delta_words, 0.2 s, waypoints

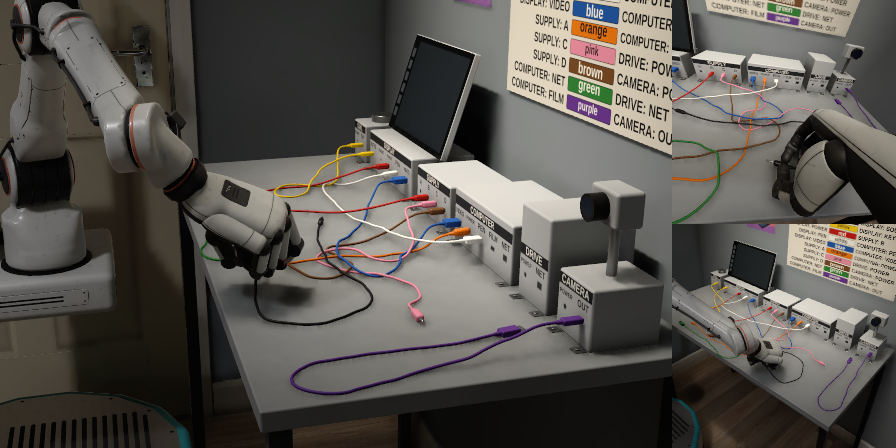R -119 501 1326, 3 91 41, 99 2 -11, 0, tips 25 54 154, 26 79 156, 9 62 90, -14 59 80, -31 59 73. Base. Camera 1327, 0 31 95, 100 1 0

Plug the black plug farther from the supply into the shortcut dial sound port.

R right 1 up 16 away 50 ccw 6 tipleft 1t502517491i504482490m500502499r499502499l500500499 B500500500
